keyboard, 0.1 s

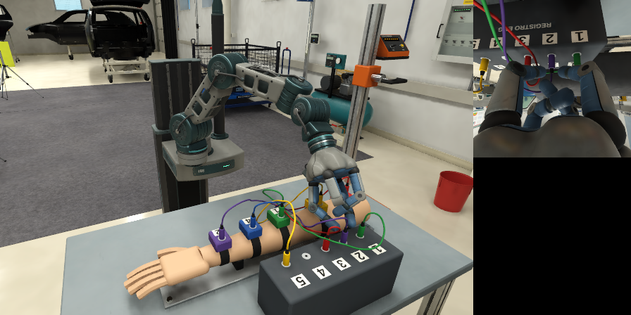R 238 374 500, 23 71 -67, 84 -50 -24, 0, tips 0 -28 157, 28 0 157, 0 -16 129, 24 0 98. Base. Camera 552, 0 42 91, 100 -1 0

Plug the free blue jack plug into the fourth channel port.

> r8 w11 i1 e1 l1
